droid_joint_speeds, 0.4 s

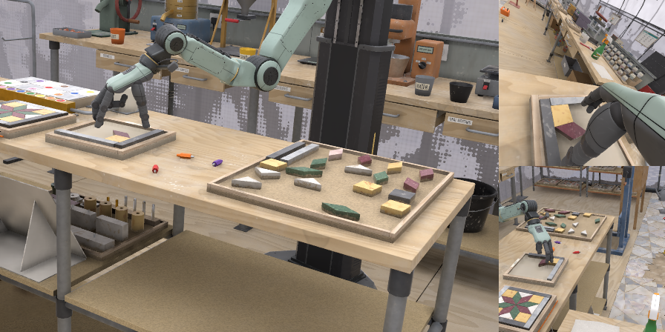R joints 10 30 84 -12 -77 17, 760 -140 69, 3 -2 -100, 88 -47 4, 108, tips 20 -10 149, 28 122 150, 6 113 150, -13 48 80. Torso joints 664. Base. Camera 1836 1290 535, -71 -63 -31, -68 73 8

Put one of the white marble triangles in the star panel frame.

[-0.02, -0.01, 0.04, 0.00, -0.02, 0.00, 0.05, -0.001, 0.011, 0.003, 0.004, -0.009, 0.000, 0.001, -0.008, 0.001, 0.000, 0.000, 0.000, 0.000, 0.000, 0.000, 0.000]
